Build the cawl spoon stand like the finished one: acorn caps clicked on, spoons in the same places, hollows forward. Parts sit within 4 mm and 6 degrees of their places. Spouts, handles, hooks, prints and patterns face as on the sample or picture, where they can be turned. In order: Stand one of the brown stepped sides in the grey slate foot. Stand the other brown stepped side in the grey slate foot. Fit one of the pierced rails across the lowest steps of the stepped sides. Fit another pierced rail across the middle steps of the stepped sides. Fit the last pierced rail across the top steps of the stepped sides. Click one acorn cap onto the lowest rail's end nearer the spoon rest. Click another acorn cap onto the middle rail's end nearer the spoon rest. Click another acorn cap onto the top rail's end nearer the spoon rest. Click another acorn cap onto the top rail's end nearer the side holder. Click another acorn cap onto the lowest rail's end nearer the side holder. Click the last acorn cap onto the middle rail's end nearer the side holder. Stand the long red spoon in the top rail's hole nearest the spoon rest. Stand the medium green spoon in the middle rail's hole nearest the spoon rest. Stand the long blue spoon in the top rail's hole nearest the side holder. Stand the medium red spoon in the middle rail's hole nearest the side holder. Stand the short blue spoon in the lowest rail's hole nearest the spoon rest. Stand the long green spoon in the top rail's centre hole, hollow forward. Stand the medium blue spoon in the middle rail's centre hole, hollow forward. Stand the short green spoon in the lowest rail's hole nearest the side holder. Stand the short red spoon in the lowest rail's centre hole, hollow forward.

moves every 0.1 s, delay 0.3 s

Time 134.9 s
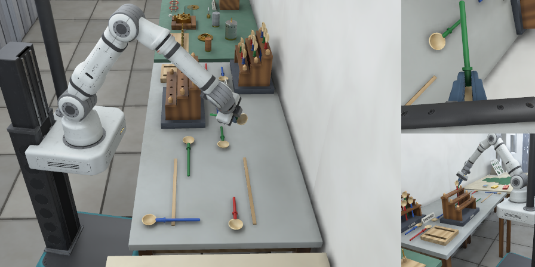C537 R535736592531578554535438570011e444637578

R502478524498488485500
R502479525498488485500
R502479525498489485500
R502479525498489485500
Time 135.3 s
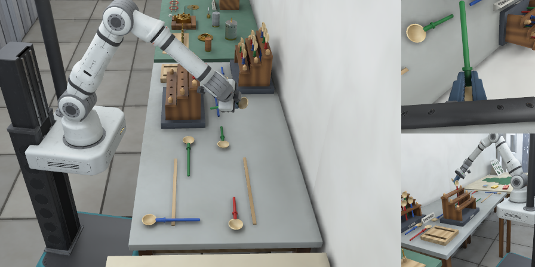C537 R536727603538572558507435576011e439634582

R502478525497489484500
R502478525497490484500
R502478525497490484500
R502478525497490484500
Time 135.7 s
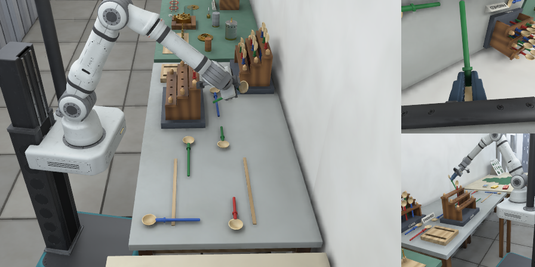C537 R537717615544565563476441577011e433630587

R503478525496490484500
R502477525496491483500
R502477525496491483500
R502477526496491483500
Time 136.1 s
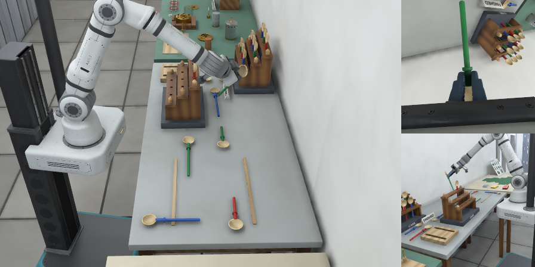C537 R538709624548558566455452575011e430628589

R503477526496492483500
R502477526496492483500
R501477526495492483500
R502477525495493484500
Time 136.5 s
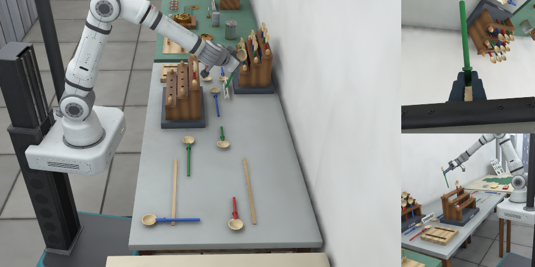C537 R539699635553550569435471570011e426627592

R501481521496495487500
R501486516497496490500
R501492508499498494500
hold
